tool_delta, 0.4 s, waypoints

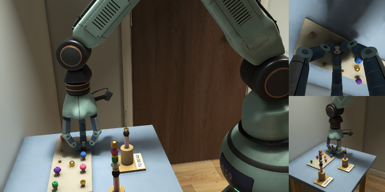R -169 405 660, -1 100 1, 19 1 -98, 13, tips 0 -14 147, 13 8 147, -13 8 146. Camera 434, 0 38 93, 100 0 0

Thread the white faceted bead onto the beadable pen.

R500500495500500500487t500507496i493496495m506496496
